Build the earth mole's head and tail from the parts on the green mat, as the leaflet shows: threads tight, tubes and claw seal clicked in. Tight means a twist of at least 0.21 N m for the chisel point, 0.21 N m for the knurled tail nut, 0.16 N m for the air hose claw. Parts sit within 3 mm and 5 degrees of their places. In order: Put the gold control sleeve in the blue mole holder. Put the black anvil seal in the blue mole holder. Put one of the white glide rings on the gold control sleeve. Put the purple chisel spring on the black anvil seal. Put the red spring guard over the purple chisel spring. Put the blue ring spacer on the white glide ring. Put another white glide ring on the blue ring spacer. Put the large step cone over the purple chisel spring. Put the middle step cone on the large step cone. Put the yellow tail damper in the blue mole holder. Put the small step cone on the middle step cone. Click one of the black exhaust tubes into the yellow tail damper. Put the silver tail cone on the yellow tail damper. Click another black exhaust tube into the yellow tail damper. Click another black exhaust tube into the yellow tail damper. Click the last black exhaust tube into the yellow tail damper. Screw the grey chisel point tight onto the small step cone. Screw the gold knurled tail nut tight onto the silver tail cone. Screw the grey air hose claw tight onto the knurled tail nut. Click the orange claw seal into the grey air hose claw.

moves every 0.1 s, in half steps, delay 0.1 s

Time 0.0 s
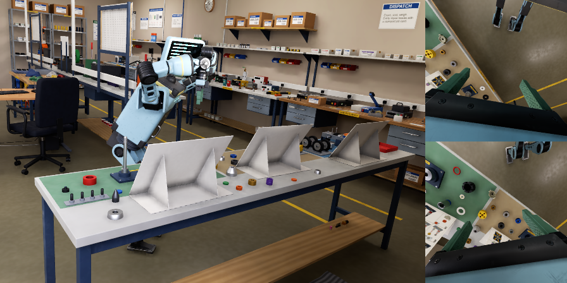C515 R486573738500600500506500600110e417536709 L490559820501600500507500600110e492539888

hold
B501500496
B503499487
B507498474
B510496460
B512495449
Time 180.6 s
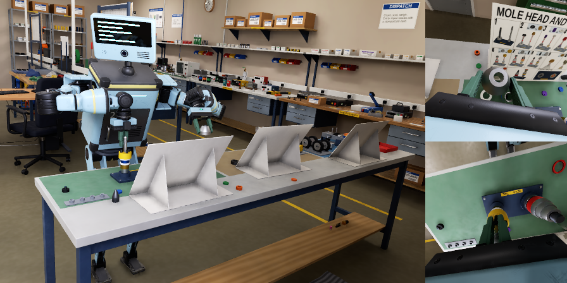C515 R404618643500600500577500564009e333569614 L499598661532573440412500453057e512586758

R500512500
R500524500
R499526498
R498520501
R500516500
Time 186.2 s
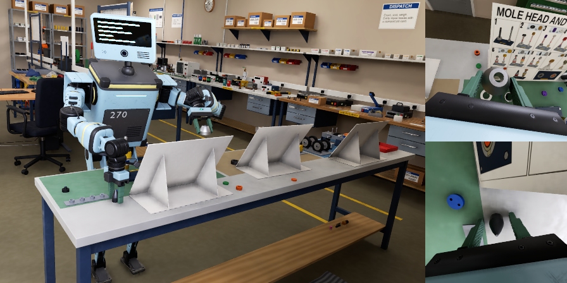C515 R415655575500600500574500433054e354586620 L499598661532573440412500453057e512585759

hold
R501498502
R501496502500500500460
R501496502500500500460
R498498501500500500460
R498500501500500500461
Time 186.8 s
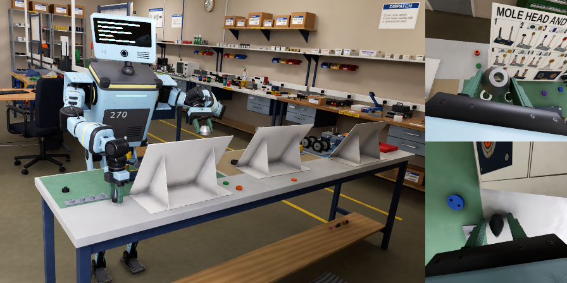C515 R415655575500600499574500433032e354586620 L499598661532573440412500453057e512585759

R500500500
hold
R500496500
R501476502500498500500
R501450506500496500500
R504422516502488499500e479456487
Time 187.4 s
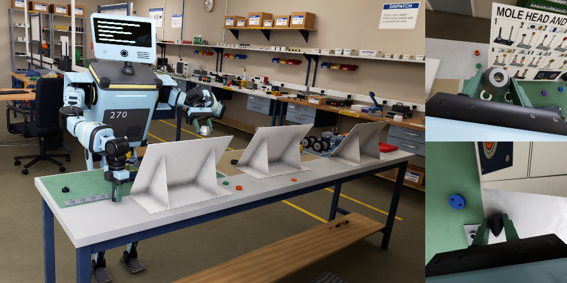C515 R415652575500600499575500434028e352583619 L499598661532573440412500453057e512585759

R507404524502480499500
R507392528500476500500
R509390532500474500500
R510394538501468502500
R512398546501460502500
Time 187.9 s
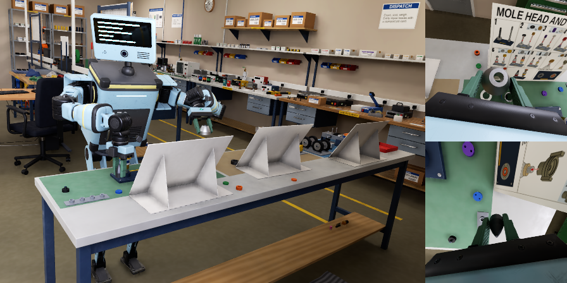C515 R417625582500600500587499451028e348569616 L499598661532573440412500453057e512585758

R517408564501448502500
R521426578501436502500
R527454593500422500500
R531478604500412500500
R531492609501410502500
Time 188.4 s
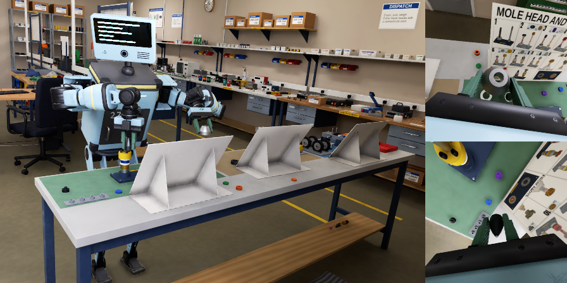C515 R422606600500600499600500500028e348562616 L499598661532573440412500453057e512585758

R532496610501408502500
R532500610500408500500
R531502609500408500500e536494512
R530504611501406502500
R529508610501410502500
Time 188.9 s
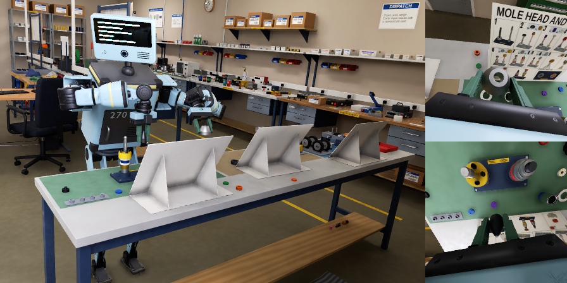C515 R431606632500600499557501582028e358561619 L499598661532573440412500453057e512585759

R530522607500410500500
R528528599500416500500
R523530581500432500500
R516524557500452500500
R508514530502474499500
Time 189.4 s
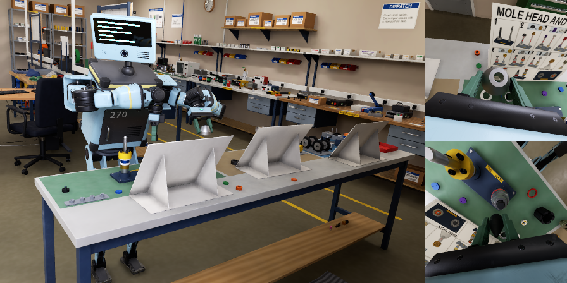C515 R438611657500600499490501600028e369565624 L499598661532573440412500453057e512585759

R502502508502492499500
hold
hold
R479502496500496500500
R462506489500492500500
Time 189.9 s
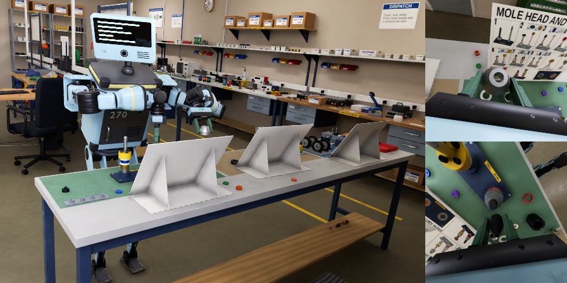C515 R439613660500600500478500598028e370566624 L499598661532573440412500453057e512585759

R466514489500492500500
R481520495
R492526498
R497524499
R496524497
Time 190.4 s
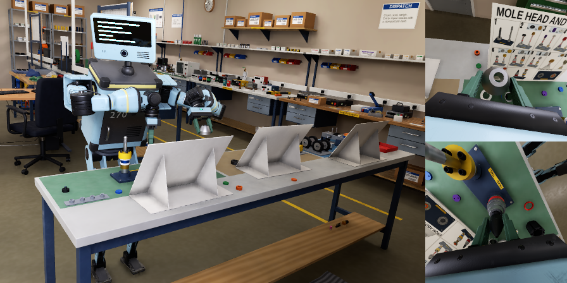C515 R433617659500600500474500596029e365569622 L499598662532573440412500453057e512585759

R501510497500498500500
hold
hold
R502508499500546500500
R502508499500592500500
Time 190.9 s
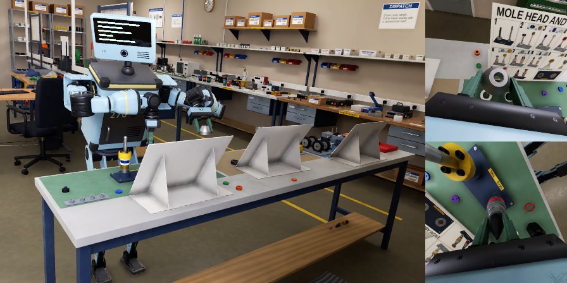C515 R433618659500600500473500596028e365569622 L499598661532573440412500453057e512585759

R501508497501610502500
R501508497501612502500e503498501
R501508497501612502500e503496501
R501506497500610500500
R500506496500610500500
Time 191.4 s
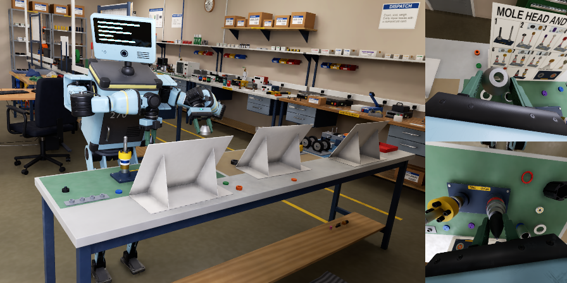C515 R433618659500600500563500578028e365569622 L499598662532573440412500453057e512585759

R500506496501610502500
R500506496501610502500
R500506496500610500500
R499506494500612500500
R497506495501612502500e500498500
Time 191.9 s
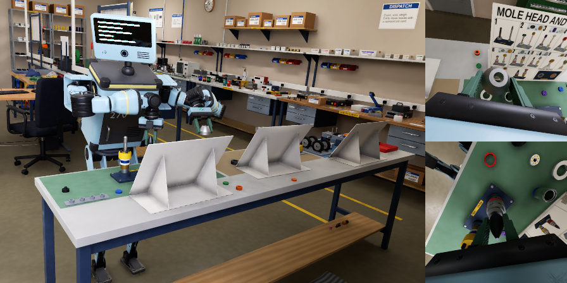C515 R433618659500600500599500486028e365570622 L499598662532573440412500453057e512585759

R497506495501612502500
R497506495500610500500
R497506495500612500500
R496506497501612502500
R496506497501610502500
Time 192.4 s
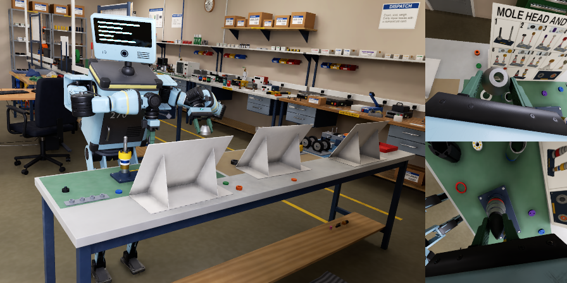C515 R433618659500600500529500404028e366570622 L499598661532573440412500453057e512585758

R496506497500610500500
R496506497500610500500e497498499
R496506497501610502500
R497506499501612502500
R497506499500610500500
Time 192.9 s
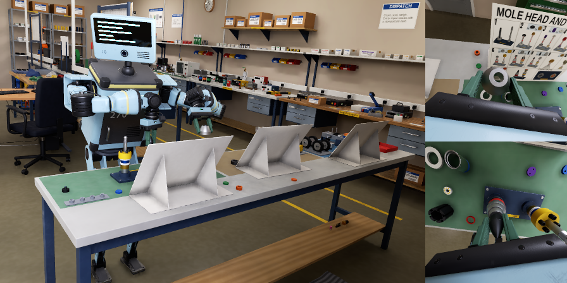C515 R433618658500600500433500426028e366569622 L499598661532573440412500453057e512585759

R497506499500610500500
R497506499500610500500e499498498
R498506501500610500500
R498506501500612500500
R500506500501612502500
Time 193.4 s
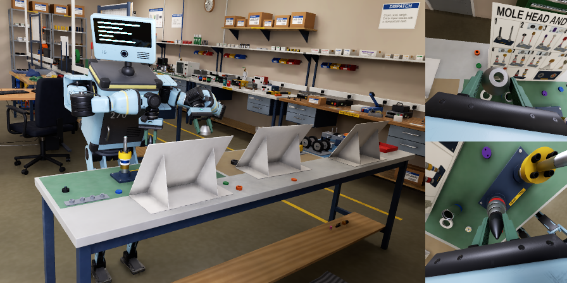C515 R433618658500600500400500509028e365569622 L499598661532573440412500453057e512585758

R500506500501604502500
R500506500500564500500
R500506500500524500500
hold
hold
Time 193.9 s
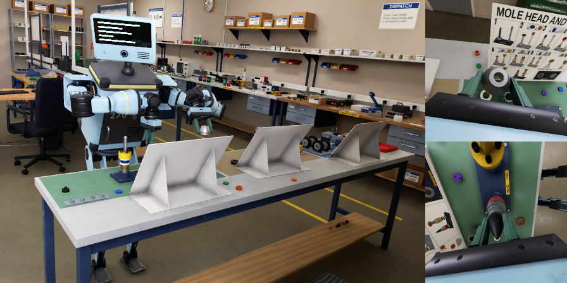C515 R433618659500600500430500571028e365570622 L499598661532573440412500453057e512585758

R502506499498500501510
R502506499498500501508
hold
hold
R498500501500494500500
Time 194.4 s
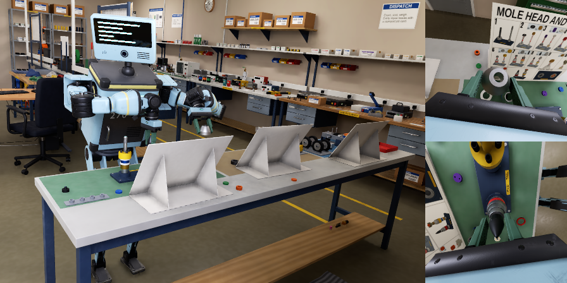C515 R433619658499600500430500571036e366570622 L499598661532573440412500453057e512585758

R498500501500456500500
R500500500500414500500
R500498500500394500500
R500498500500392500500e497494499
R500500500500392500500
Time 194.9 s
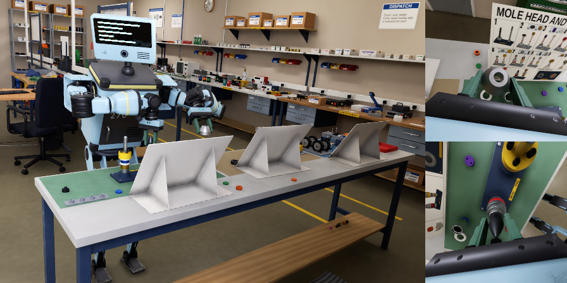C515 R433619658500600500403500525036e366570622 L499598661532573440412500453057e512585758

R500500500500392500500
R500500500500392500500
R500500500499392498500
R498500501497392499500
R498500501498392501500
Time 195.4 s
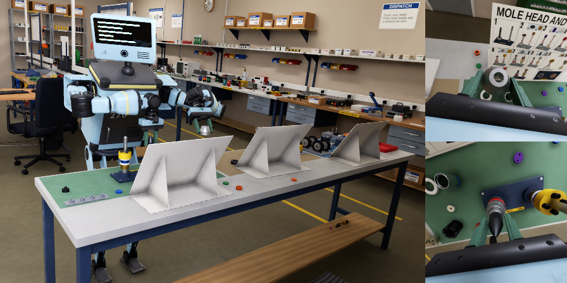C515 R433619658500600500428500431036e365570622 L499598661532573440412500453057e512585758

R500500500500392500500
R500500500500392500500
R500500500500390500500
R500500500498392501500
R500500500498392501500e500492500
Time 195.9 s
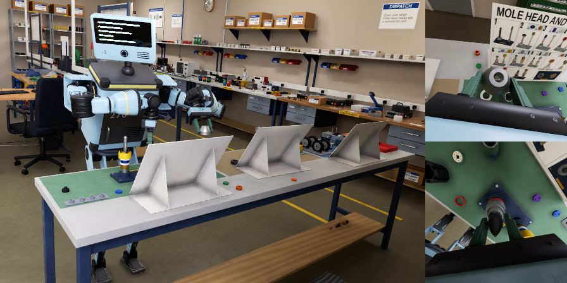C515 R433619658500600500532500405036e366570622 L499598661532573440412500453057e512585759

R500498500500392500500
R500498500500392500500
R500500500500392500500
R498500501500392500500
R500500500500392500500
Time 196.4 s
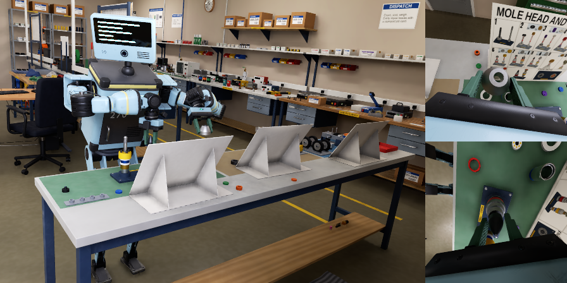C515 R433619658500600500595500468036e365569622 L499598661532573440412500453057e512585759

R500500500498394501500
R500500500498392501500
R498500501500392500500
R500498500500392500500
R500498500498390501500
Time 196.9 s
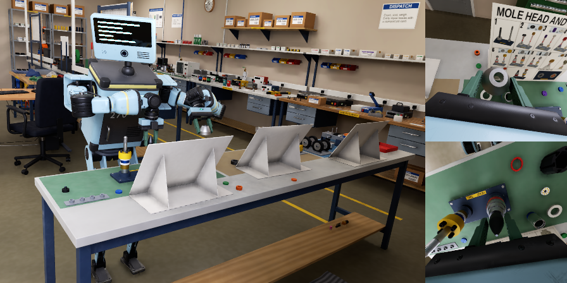C515 R433619658500600500577500564036e365570622 L499598661532573440412500453057e512585759

R500500500498400501500
R500500500500438500500
hold
hold
R498500501500500500464
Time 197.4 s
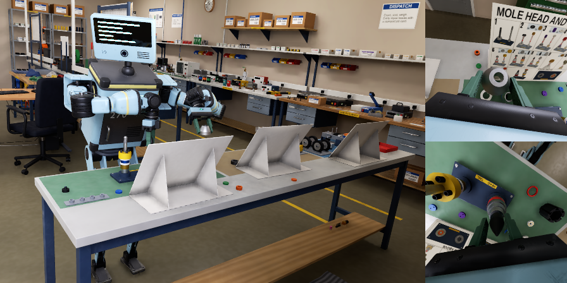C515 R433618658500600500518500598036e365570622 L499598661532573440412500453057e512585759

hold
hold
hold
R499500498500508500500
R499500498500546500500e500492500
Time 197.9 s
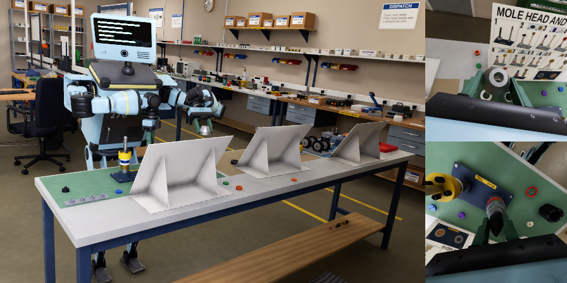C515 R433618659500600500518500598028e365570622 L499598661532573440412500453057e512585759

R499500498500588500500
R499500498500606500500
R499500498500610500500
R499500498500608500500
R498500497502608499500
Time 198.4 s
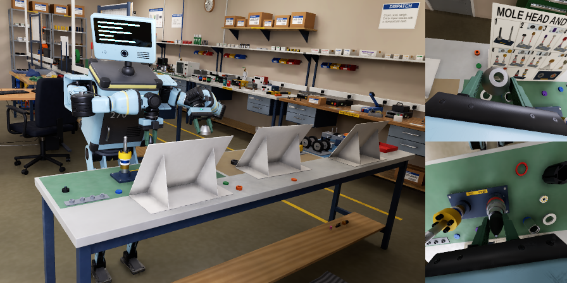C515 R433618659500600500585500552028e366570622 L499598661532573440412500453057e512585759

R498500497502610499500
R498500497502612499500e497496499
R498500497500610500500
R498500497500610500500
R498500497500610500500
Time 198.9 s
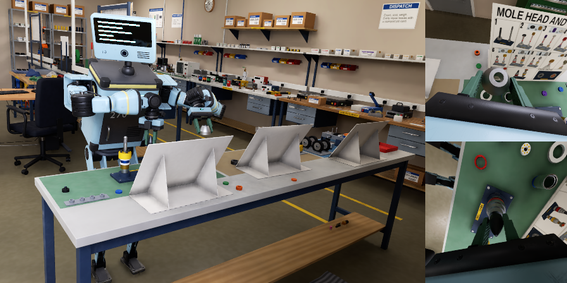C515 R433619659500600500589500455028e366569622 L499598661532573440412500453057e512585759

R498500497500610500500
R498500497500610500500
R498500497502612499500
R498500497502610499500e496494497
R498500497500610500500
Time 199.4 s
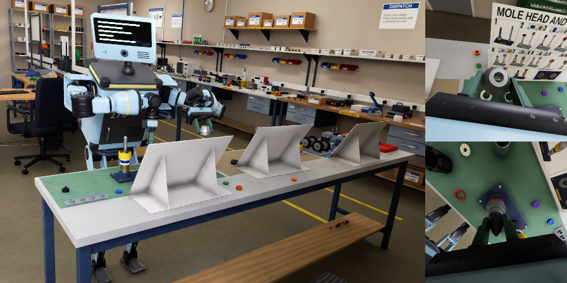C515 R433619659500600500508500400028e366569622 L499598661532573440412500453057e512585759

R498500497500610500500
R496500497500610500500
R497500499500610500500
R497500499500610500500
R499500498502610499500
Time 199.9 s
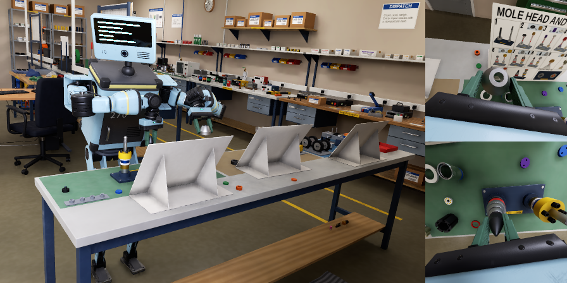C515 R433619659500600500418500442028e366570622 L499598661532573440412500453057e512585758

R499500498502608499500
R499500498502610499500e497496499
R499500498502610499500
R499500498500610500500
R499500498500602500500
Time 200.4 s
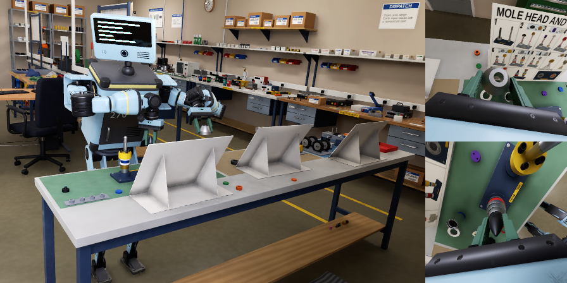C515 R433619659499600500405499530028e366569622 L499598661532573440412500453057e512585759

R499500498499564498500
R499500498499522498500
hold
hold
R499500498500498500510
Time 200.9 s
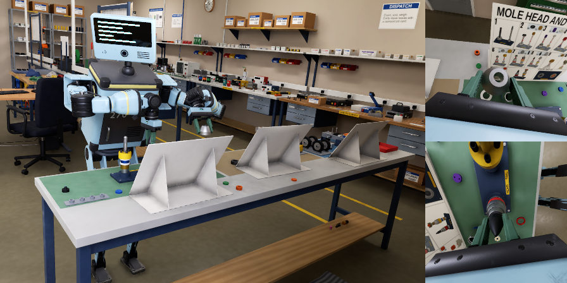C515 R433619659499600500430500572028e366570622 L499598661532573440412500453057e512585759

R499500498500498500508
hold
R500500500499500498500
R501500502499492498500
R501500502500454500500
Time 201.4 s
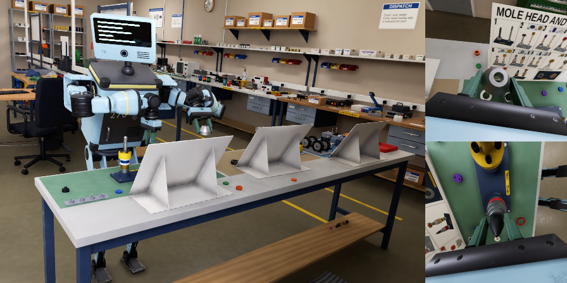C515 R433619658500600500430500572036e365570622 L499598661532573440412500453057e512585759

R500500500500414500500
R500500500500396500500
R500500500500394500500
R498500501498392501500
R498500501498392501500
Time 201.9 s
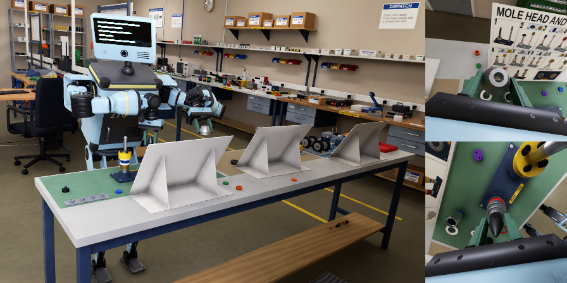C515 R433619658500600500400500505036e365570622 L499598661532573440412500453057e512585759

R500500500500392500500
R500500500500392500500e499494498
R500500500500392500500
R500500500500392500500
R500498500499392498500
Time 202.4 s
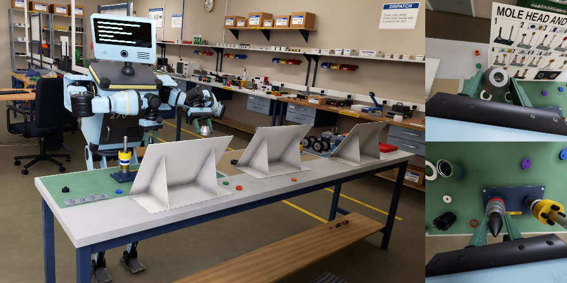C515 R433619658499600500443500418036e366570622 L499598661532573440412500453057e512586758

R500500500499392498500
R500500500500390500500
R500500500498392501500
R500500500498394501500
R498500501500392500500
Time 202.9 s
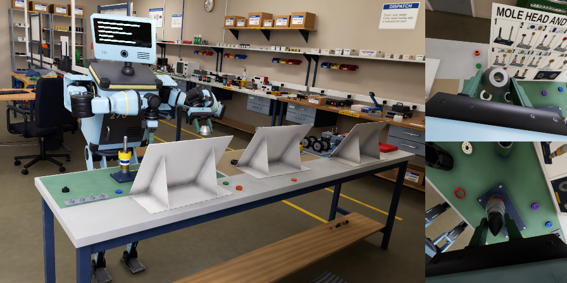C515 R433619658500600500542500409036e365570622 L499598661532573440412500453057e512585758

R498500501500392500500e497494499
R500500500500392500500
R500500500500392500500
R500500500498392501500
R500500500498390501500
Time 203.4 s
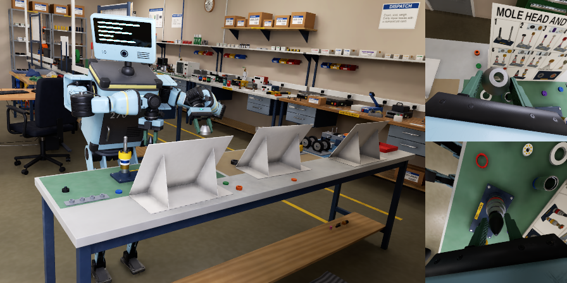C515 R433619658500600500600500498036e365570622 L499598661532573440412500453057e512585758

R500500500500392500500
R500500500500392500500
R500500500500392500500
R500500500498392501500
R500500500498400501500
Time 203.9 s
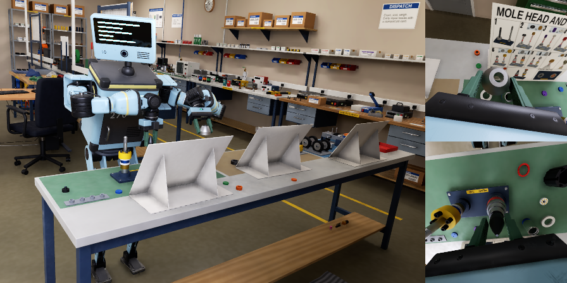C515 R433619658500600500562500579036e365570622 L499598661532573440412500453057e512585758

R498500501500438500500
R498500501500478500500
hold
R500500500500500500464
hold
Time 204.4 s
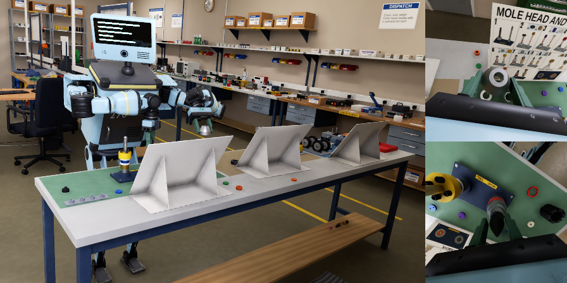C515 R433619658500600500518500598036e365570622 L499598661532573440412500453057e512585758

hold
hold
R501500497500510500500
R501500497500548500500e500492500
R501500497500586500500
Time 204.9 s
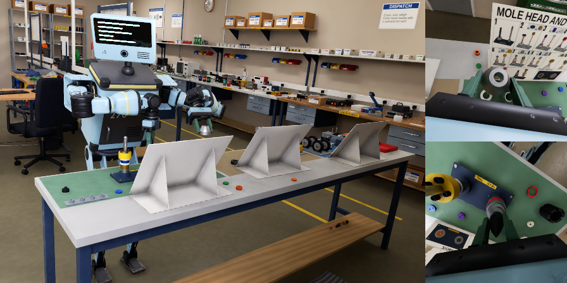C515 R433619659500600500524500597028e365570622 L499598661532573440412500453057e512585758

R501500497500606500500
R501500497500610500500
R500500496500610500500
R500500496502610499500
R500500496502610499500
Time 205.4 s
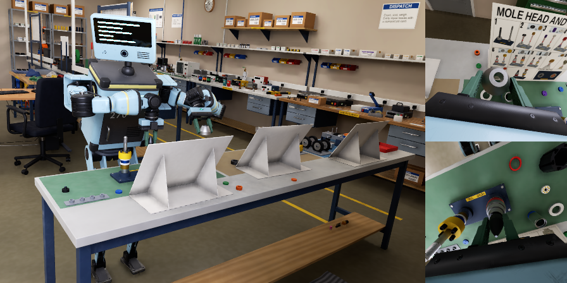C515 R433619659500600500594501534028e366570622 L499598661532573440412500453057e512585759

R498500497500612500500
R498500497500612500500e497494499
R498500497499610498500
R498500497499610498500
R498500497500610500500
